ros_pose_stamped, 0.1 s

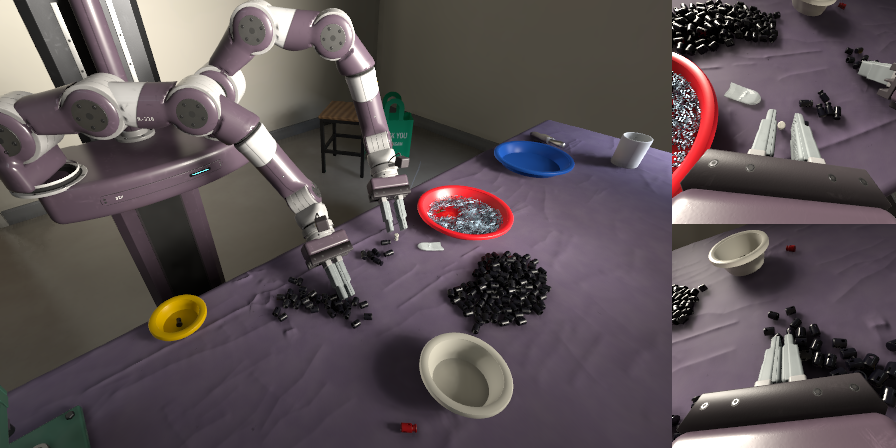R 515 192 768, 81 -14 -58, -18 -98 -2, 5. L 446 413 789, 68 -33 -65, -44 -90 0, 23. Camera 884 -120 1313, -62 49 -61, 63 78 -2
right_pose: {position: {x: 0.5148, y: 0.1921, z: 0.7685}, orientation: {x: 0.884, y: -0.084, z: 0.459, w: 0.035}}
right_gripper: {position: 0.0052}
left_pose: {position: {x: 0.4460, y: 0.4129, z: 0.7894}, orientation: {x: 0.886, y: -0.203, z: 0.406, w: 0.095}}
left_gripper: {position: 0.0233}

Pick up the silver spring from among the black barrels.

right_pose: {position: {x: 0.5154, y: 0.1922, z: 0.7683}, orientation: {x: 0.884, y: -0.084, z: 0.459, w: 0.034}}
right_gripper: {position: 0.0076}
left_pose: {position: {x: 0.4512, y: 0.4113, z: 0.7750}, orientation: {x: 0.886, y: -0.203, z: 0.407, w: 0.094}}
